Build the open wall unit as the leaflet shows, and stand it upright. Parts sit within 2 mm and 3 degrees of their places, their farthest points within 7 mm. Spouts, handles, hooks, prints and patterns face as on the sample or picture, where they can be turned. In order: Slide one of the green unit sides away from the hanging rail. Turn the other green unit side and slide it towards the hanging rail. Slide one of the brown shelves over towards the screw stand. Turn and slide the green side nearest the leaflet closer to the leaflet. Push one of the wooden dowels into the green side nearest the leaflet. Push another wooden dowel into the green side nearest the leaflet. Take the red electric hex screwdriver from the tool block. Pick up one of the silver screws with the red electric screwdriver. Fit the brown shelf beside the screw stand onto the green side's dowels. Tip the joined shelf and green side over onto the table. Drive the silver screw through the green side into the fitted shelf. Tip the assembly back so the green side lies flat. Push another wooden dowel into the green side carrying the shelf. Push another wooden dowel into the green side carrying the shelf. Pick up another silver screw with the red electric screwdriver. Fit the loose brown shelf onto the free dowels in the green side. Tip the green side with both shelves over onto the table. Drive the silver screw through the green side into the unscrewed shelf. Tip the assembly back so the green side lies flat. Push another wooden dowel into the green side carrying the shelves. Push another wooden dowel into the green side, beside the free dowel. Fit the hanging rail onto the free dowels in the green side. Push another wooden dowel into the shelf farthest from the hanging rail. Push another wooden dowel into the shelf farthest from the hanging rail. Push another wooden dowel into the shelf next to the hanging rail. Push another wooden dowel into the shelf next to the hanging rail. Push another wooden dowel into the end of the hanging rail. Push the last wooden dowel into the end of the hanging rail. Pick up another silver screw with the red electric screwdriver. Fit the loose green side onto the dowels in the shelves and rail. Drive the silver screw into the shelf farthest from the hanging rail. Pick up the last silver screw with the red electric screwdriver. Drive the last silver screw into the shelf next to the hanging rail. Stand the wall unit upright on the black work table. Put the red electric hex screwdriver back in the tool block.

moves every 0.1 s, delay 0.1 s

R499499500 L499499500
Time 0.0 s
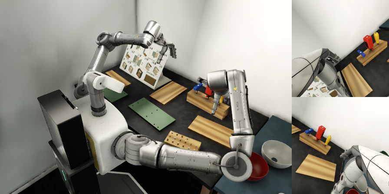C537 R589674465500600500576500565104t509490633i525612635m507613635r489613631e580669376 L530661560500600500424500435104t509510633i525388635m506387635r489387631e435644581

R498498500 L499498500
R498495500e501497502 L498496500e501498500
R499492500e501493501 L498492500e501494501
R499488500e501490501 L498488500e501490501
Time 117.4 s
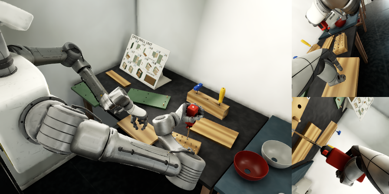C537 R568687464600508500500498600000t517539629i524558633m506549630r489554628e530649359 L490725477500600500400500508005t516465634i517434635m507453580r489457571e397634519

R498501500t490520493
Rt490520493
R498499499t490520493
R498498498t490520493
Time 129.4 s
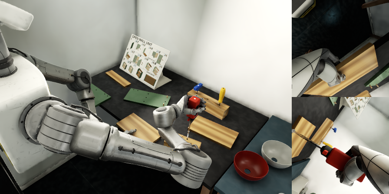C537 R568674464600509500500498600000t517539629i524558632m506547629r490555628e533643357 L482741482571501570501400500010t516464634i527438635m506437635r489437632e411658495

Rt490520493i499490496m499497498 L496498497t503464484i490518492r500505498
Rt490520493 L496499498t504464484m500509496
Rt490520494 L498499499t504464483i493520491
Rt490520493i498492497m501502502r500498499 Lt504465483
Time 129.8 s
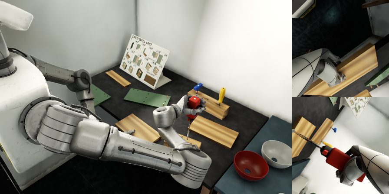C537 R568674464600509500500498600000t517539629i525557632m505547628r490555628e533643357 L480741481571500570500400500010t516464634i527438636m506438635r488438631e411659495

Rt490520493i498491497r500502501 Lt504465483
Rt491520493r500501501 Lt504464484
Rt491519494m500499499 Lt502481494i493511496m500505498r500503499
Rt491519494m500498499r499497499 Lt500499500i499500500m499500500r499500500
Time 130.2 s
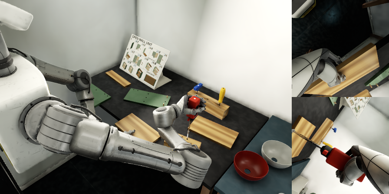C537 R568674464600509501500498600000t517539629i524558632m506549630r489557629e533643357 L480741481571499570499400500010t516465634i532440635m506439635r489438631e411659495

Rt491519494 Lt500501500i501499500m500499500r500499500
Rt491519494
Rt491519494 Li500500499m500499499r501499500
Rt491520494i499491497m500498499 Lt500501500i499500500m500499500r500498500
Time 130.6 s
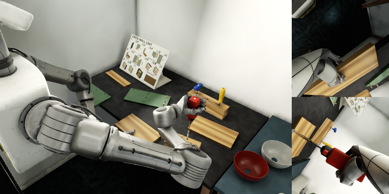C537 R568674464600509501500498600000t517538630i524558632m506548630r488556629e533643357 L480741481571500570500400499014t516467634i532437636m506436635r489436632e411659495

Rt491520493r501497499 Lt499505500i499496500m500495500r500494500
Rt491520493 Li498491499m500493500r500492499
Rt491520494i498492498 Lt500502500i495491499r500495500
Rt491519494m500498498 Lt500499500i495496500m500498500
Rt492519494 L500499501i496501500
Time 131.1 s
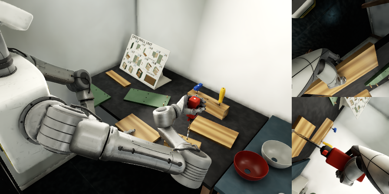C537 R568674464600509500500498600000t517538630i525558633m506547629r489555629e533643357 L480741481571499570500400499026t515471634i529428635m506429635r489429631e411659495

Rt492520493i498489496 L502499503i498502500
Rt492520494 L504499505
Rt492520494 L505499505499501500500
Rt492519494i498490497r500497498 L504498504
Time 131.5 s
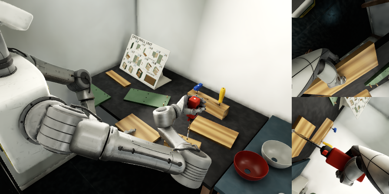C537 R568674464600509500500498600000t517538630i525559633m506547629r489555629e533643357 L482741482571499570500400499024t515470634i525429635m506429635r489429632e411658495

Rt492520493i498491497 L502498503
Rt492520494 L500499502
Rt492520493i498489496m499497498r500499500
Rt492520494
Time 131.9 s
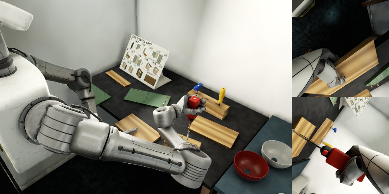C537 R568674464600509501500498600000t517538630i524559633m506547629r489554627e533643357 L483741483572500570500400500024t515470634i525429635m506429635r489429632e411657496

Rt492520493
Rt492519494i499490497r500498499 Li500500501
Rt492520494 Lt500497500i500502500m500503500r500504500
Rt492519494 Lt501496500i500504500m500505500r500506500
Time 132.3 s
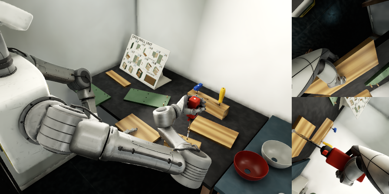C537 R568674464600509500500498600000t517538630i525559633m505546628r489554628e533643357 L483741483572500570500400500024t515470634i525430635m506429635r489429632e411657496

Rt492520494i498490497 Lt501496500i500505500m500505500r500506500
Rt492520494 Lt501496500m500505500r500506500
Rt492520493 Li500505500m500505500r500506500
Rt492520493i498489496 Lt500501500i500506500m500501500r500501499
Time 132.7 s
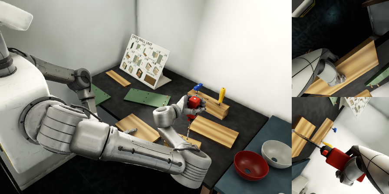C537 R568674464600509501500498600000t517538630i525560634m505546628r489554627e533643357 L483741483572501570500400500015t516465634i525433636m506435636r489436632e411657496

Rt492520493 Li500506500r500500499
Rt492519494r500498499 Li500507499m500499499
Rt492519494i498491497m500497498 Lt501486496i498508497m500505498r500502499
Rt492519494 Lt503472490i497515493m500510496r500504499
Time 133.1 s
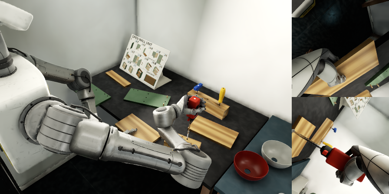C537 R568674464600509501500498600000t517538630i525559633m505546628r489554627e533643357 L483741483572501570500400501014t516466634i526437636m506435635r489436631e411657496

Rt492520494 Lt504463483i496522489m499512495r500506498
Rt492520494 Lt504465484
Rt493520494 Lt504465484i494521491r500506498
Rt493521493 Lt504464483i492519491
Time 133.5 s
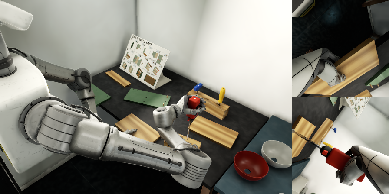C537 R568674464600509500500498600000t517538630i525559633m506546628r489554627e533643357 L483741483572500570500400501010t516464634i530439635m506438635r489437631e411657496

Rt493521493 Lt504465483i494520491m500511495
Rt493521493 Lt504465484
Rt493520493 L500496501t504465484
Rt493520493m500497497 L500494501t504465484
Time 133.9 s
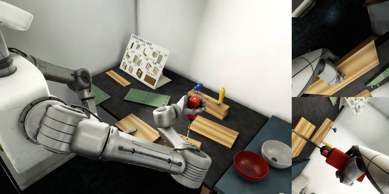C537 R568674464600509500500498600000t517538630i525559633m506546628r489554627e533643357 L483741483572500570500400501010t516463634i528438635m506437635r488437631e411657496

Rt493520493 L500490501t504465484
Rt492519494m500497498r500498499 L500486501t504465484
Rt491521493i498489496m501504504r500504503 L500485501t504465484
Rt492520493i498490496m501502502r500502502 L499487500t504465484
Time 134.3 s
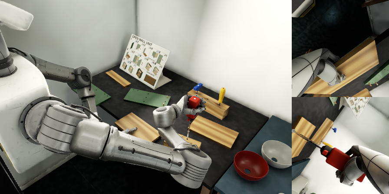C537 R568674464600509501500498600000t517538630i525559633m505545626r489553627e533643357 L483738484572501570500400501010t516464634i528438635m506437635r488437631e411655497

Rt492520493i498491497r500499500 L498489500t504465484
Rt492519494i498493498m500498499r500496498 L499491500t504465484
Rt492519494 L499494500t504465484
Rt492519494i498491497m499498499 Lt504465484i493521491
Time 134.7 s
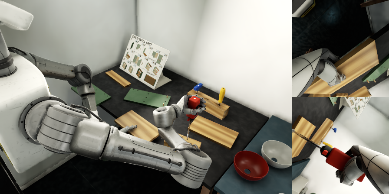C537 R568674464600509501500498600000t517539630i525559633m506547629r489556628e533643357 L484734484572501569500400501010t516464634i528438635m506437635r488437631e412653499

Rt492519494i498490497 Lt504465484
Rt492519494m500498499 Lt504465484i497522490
Rt492519494m500498499 Lt503466484i503525489
R498494500t492519494i499489496m500498498 L498495500501500499500t503467484m500511495
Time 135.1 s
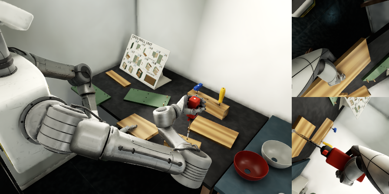C537 R568674464600509500500498600000t517538630i524560633m505546628r489555628e533643357 L484733484572500570500400500010t516462634i521435636m506438635r488441630e412653499

R498488500t493520494 L498489500t503466484i496522490
R498480500502500500500t493520494 L499481500500500498500t503466484i498523490e503489507
R498473499503500499500t493520494i498492498m500498499e505489500 L499473499499500497500t503466484e503485510
R499467499505500499500t493520493e506488500 L499467499499500495500t502467484i504525489e500484512
